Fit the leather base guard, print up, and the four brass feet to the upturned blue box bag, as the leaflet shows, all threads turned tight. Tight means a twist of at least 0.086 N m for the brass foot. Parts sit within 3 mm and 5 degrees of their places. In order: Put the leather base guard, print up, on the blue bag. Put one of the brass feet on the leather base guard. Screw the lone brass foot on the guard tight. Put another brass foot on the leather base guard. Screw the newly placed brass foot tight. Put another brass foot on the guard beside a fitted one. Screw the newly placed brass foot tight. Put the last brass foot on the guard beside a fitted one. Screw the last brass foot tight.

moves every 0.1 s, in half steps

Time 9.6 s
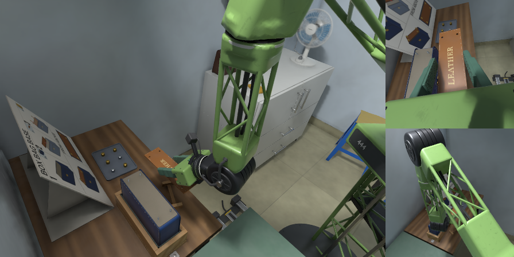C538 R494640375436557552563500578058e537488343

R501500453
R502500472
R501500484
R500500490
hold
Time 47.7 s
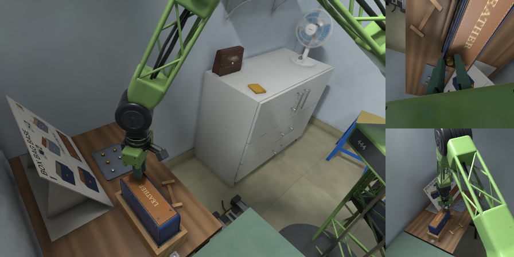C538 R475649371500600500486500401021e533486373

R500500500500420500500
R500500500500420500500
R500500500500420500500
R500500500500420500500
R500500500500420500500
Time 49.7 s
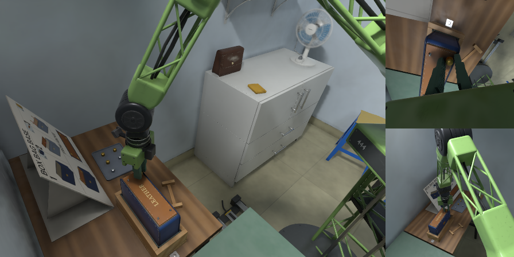C538 R475649371500600500523500597019e534486373

R500500500500490500500
hold
hold
hold
hold
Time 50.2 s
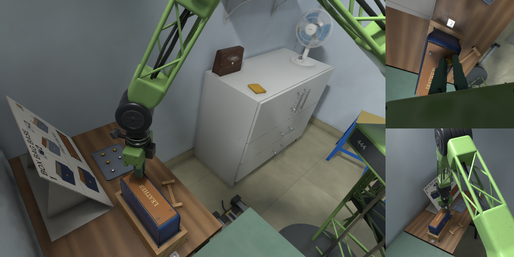C538 R475649371500600500519500598014e534486373

R500500500500536500500
R500500500500570500500
R500500500500580500500
R500500500500580500500
R500500500500580500500
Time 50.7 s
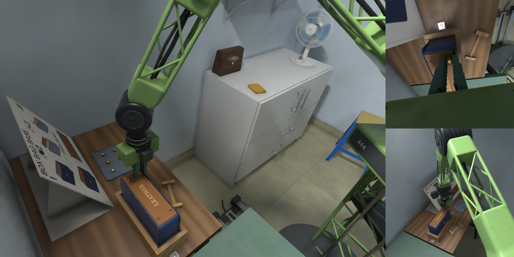C538 R475649371500600500575500567014e534486373

R500500500500580500500
R500500500500580500500
R500500500500582500500
R500500500500582500500
R500500500500580500500
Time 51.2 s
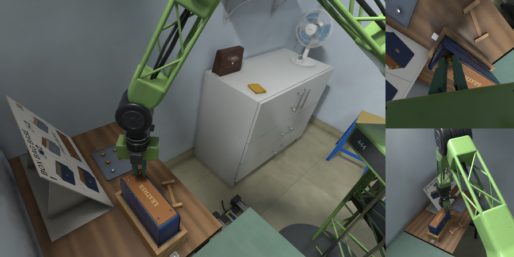C538 R475649371500600500600500495014e534486373

R500500500500580500500
R500500500500580500500
R500500500500580500500
R500500500500582500500
R500500500500582500500
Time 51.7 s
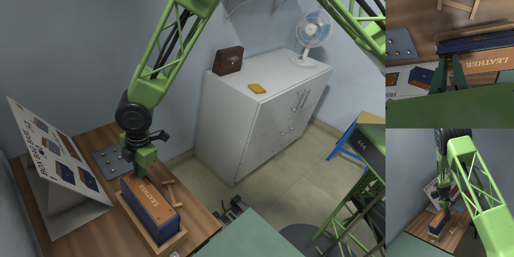C538 R475649371500600500567500426014e533486373

R500500500500580500500
R502500500500580500500
R502500500500580500500
R500500500500580500500
R500500500500582500500
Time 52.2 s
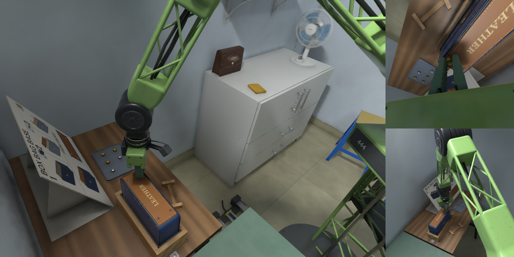C538 R475649372500600500496500400014e533486373

R500500498500582500500
R500500498500580500500
R500500498500580500500
R500500500500580500500
R500500500500580500500
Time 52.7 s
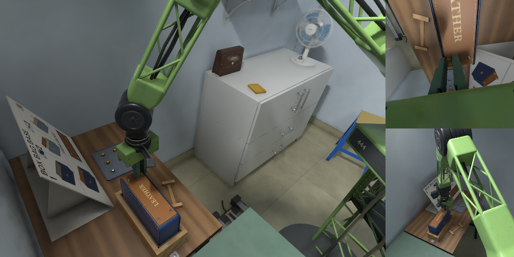C538 R475649372500600500427500432014e533486373

R500500500500582500500
R500500500500582500500
R500500498500580500500
R500500498500580500500
R500500500500580500500
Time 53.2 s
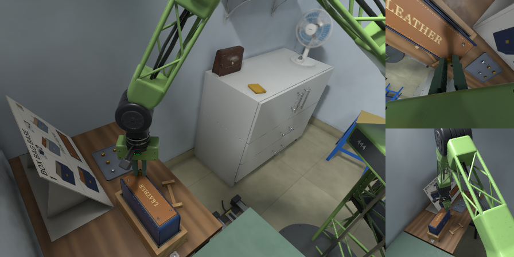C538 R475649371500600500400500504014e533486373

R500500500500580500500
R500500500500582500500
R500500500500582500500
R500500500500580500500
R498500500500580500500
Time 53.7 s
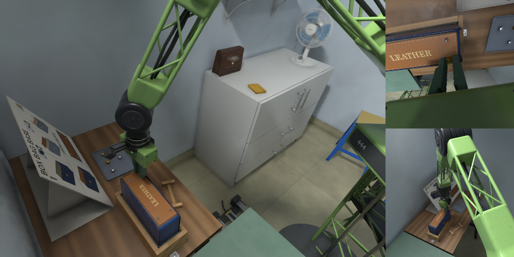C538 R475650371500600500432500573014e533486373

R498498500500580500500
R500500500500580500500
R500500500500562500510
R500498500500530500507
hold
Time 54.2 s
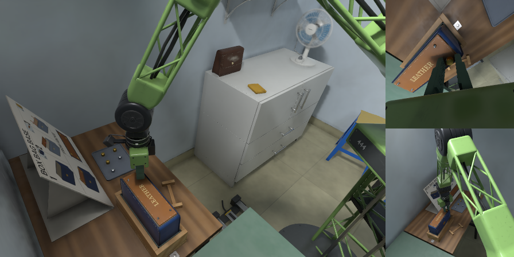C538 R475649371500600500477500597021e534486373

hold
hold
hold
R500502500500464500500
R500502500500430500500
R500502500500420500500
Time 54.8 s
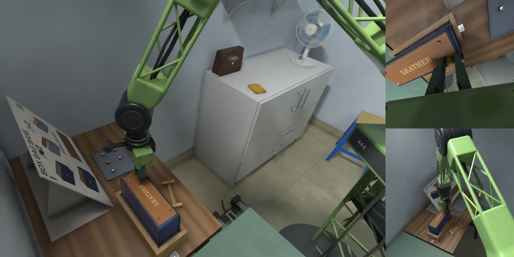C538 R475650371500600500446500584021e533486373

R500500500500420500500
R500500500500420500500
R500500500500420500500
R500500500500420500500
R500500500500420500500
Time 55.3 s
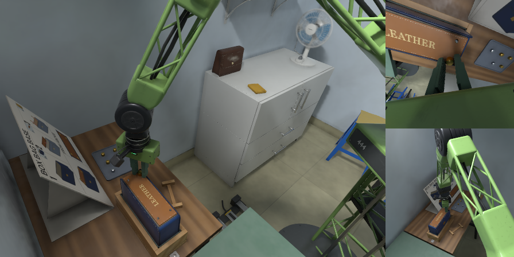C538 R475650371500600500402500522021e533486373

R500500500500420500500
R500500500500420500500
R500500500500420500500
R500500500500420500500
R500500500500420500500
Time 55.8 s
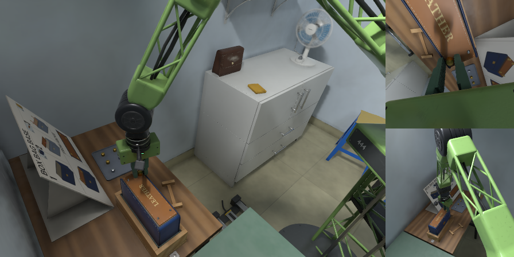C538 R475650371500600500415500447021e533486373

R500500500500418500500
R500500500500418500500
R500500500500420500500
R500500500500420500500
R500500500500420500500
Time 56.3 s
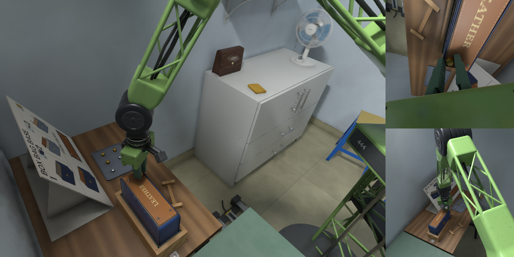C538 R475650371500600500477500403021e533486373

R500500500500420500500
R500500500500420500500
R500500500500420500500
R500500500500420500500
R500500500500420500500
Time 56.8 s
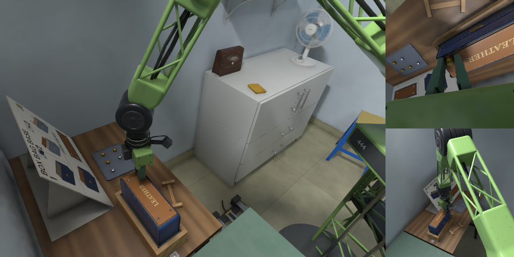C538 R475650371500600500552500415021e533486373

R500500500500420500500
R500500500500420500500
R500500500500420500500
R500500500500420500500
R500500500500418500500
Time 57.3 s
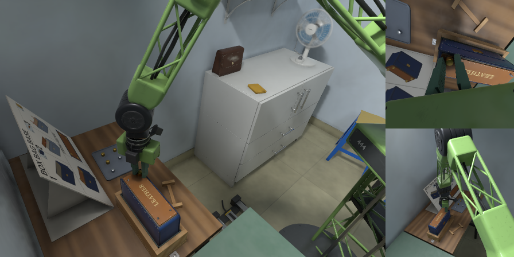C538 R475650371500600500597500476021e533486373

R500500500500418500500
R500500500500420500500
R500500500500420500500
R500500500500420500500
R500500500500420500500
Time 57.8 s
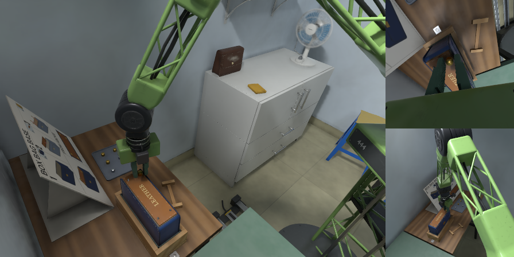C538 R475650371500600500586500551021e533486373

R500500500500420500500
R500500500500420502500
R500500500500420502500
R500500500500420500500
R500500500500436500479
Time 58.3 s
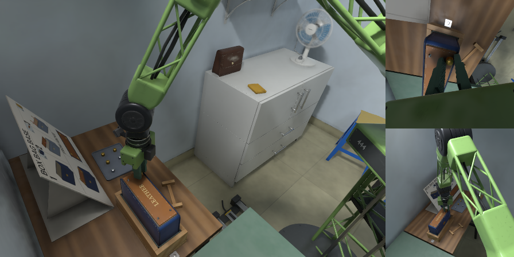C538 R475650371500600500527500596021e533486373

R500500500500468500500
R500498500500490500500
hold
hold
hold
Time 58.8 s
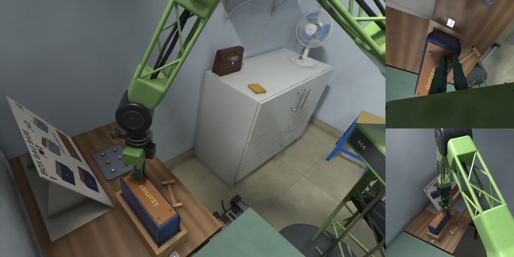C538 R475650372500600500518500598013e533486373

hold
R500500500500534500500
R500500500500568500500
R500500500500578500500
R500500500500578500500
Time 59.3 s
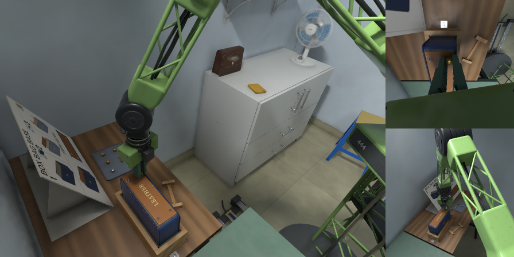C538 R475650371500600500562500578013e533486373

R500500500500580500500
R500500500500580500500
R500500500500578500500
R500500500500578500500
R500500500500580500500
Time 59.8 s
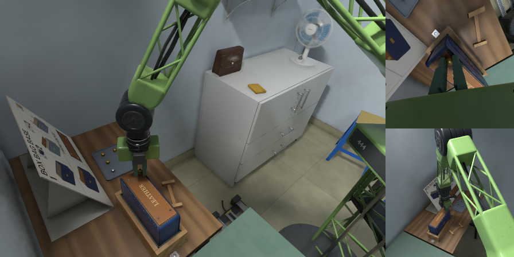C538 R475650371500600500599500513013e533486373

R500498500500580500500
R500498500500578500500
R500498500500578500500
R500498500500578500500
R500498500500580500500
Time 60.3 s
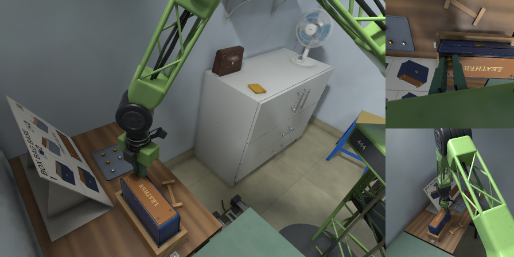C538 R475650372500600500581500441013e533486373

R500498500500580500500
R500498500500578500500
R500498500500578500500
R500498498500580500500
R500498498500580500500
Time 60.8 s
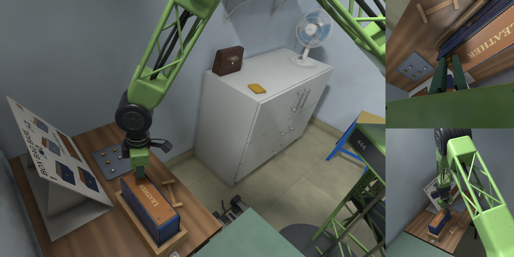C538 R475650371500600501510501401013e533486373

R500500500500578500500
R500500500500580502500
R500500500500580502500
R500498498500580500500
R500500500498580500500
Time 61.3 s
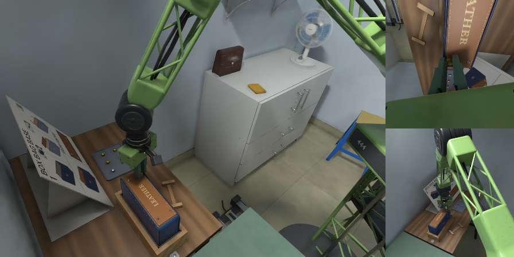C538 R475650371500600501445501417014e533486373

R500500500500580500500
R500498500500580500500
R500500498500580500500
R500500500500580500500
R500500500500564500510
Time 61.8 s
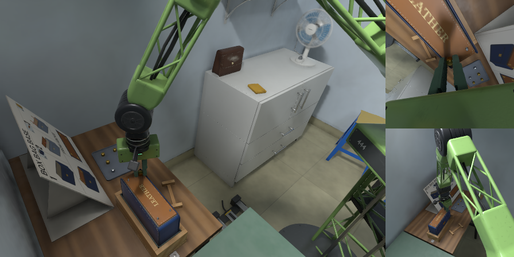C538 R475650371501600500403501476014e533487373

R500500500500532500507
hold
hold
hold
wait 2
R498478502500490500500
